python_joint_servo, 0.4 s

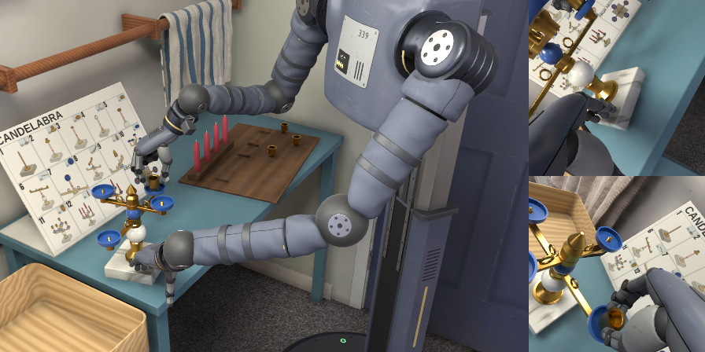R joints 2 30 -15 117 8 -79 40, 475 -270 183, 0 1 -100, 97 -25 0, 19, tips 16 30 124, 24 64 125, 6 64 125, -10 43 56, -22 42 51. L joints 31 1 -43 51 65 -47 -74, 526 -67 37, 12 -14 -98, -13 98 -16, 96, tips 15 12 123, 21 -106 124, 4 -106 125, -13 -107 122, -28 -104 102. Torso joints 848. Base. Camera 735 935 882, -36 -79 -49, -91 40 3
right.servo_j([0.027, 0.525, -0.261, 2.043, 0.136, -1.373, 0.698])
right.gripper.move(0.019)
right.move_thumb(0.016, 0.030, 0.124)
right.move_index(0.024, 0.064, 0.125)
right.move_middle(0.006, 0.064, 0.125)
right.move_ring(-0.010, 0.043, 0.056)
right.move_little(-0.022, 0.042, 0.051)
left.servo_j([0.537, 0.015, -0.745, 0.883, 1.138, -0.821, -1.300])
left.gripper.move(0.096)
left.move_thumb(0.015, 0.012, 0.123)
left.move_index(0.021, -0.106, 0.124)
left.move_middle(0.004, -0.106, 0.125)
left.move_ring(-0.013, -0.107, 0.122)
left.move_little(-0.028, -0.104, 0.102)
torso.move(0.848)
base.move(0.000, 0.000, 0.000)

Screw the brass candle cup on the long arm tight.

right.servo_j([0.141, 0.218, -0.281, 1.924, -0.371, -1.787, 1.168])
right.gripper.move(0.005)
right.move_thumb(0.017, 0.048, 0.118)
right.move_index(0.022, 0.056, 0.123)
right.move_middle(0.006, 0.057, 0.122)
left.servo_j([0.537, 0.014, -0.746, 0.884, 1.135, -0.821, -1.297])
left.move_index(0.021, -0.105, 0.124)
left.move_middle(0.004, -0.106, 0.126)
